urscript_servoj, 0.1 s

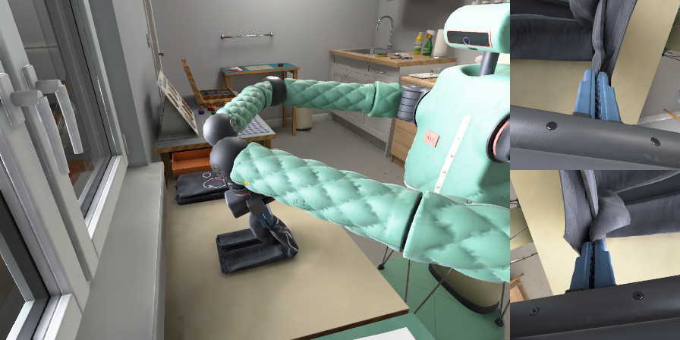R joints 97 25 -92 87 119 -92 -28, 775 27 132, -36 17 -92, 93 5 -36, 3. L joints 96 39 -91 92 118 -98 -38, 779 151 136, -37 -16 -92, -93 6 36, 3. Torso joints 443. Base. Camera 936 738 577, -20 -87 -45, -97 24 -4
servoj([1.6852, 0.4276, -1.6047, 1.5158, 2.0759, -1.6055, -0.4960]) # right
rq_move(249) # right
servoj([1.6838, 0.6841, -1.5958, 1.5972, 2.0549, -1.7020, -0.6565]) # left
rq_move(248) # left
set_torso([0.443])
set_base([0.000, 0.000, 0.0000])

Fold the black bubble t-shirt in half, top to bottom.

servoj([1.6636, 0.3958, -1.6034, 1.4348, 2.0871, -1.6424, -0.5425]) # right
rq_move(254) # right
servoj([1.6631, 0.6507, -1.5959, 1.5172, 2.0629, -1.7354, -0.7022]) # left
rq_move(254) # left
set_base([0.000, 0.000, -0.0002])
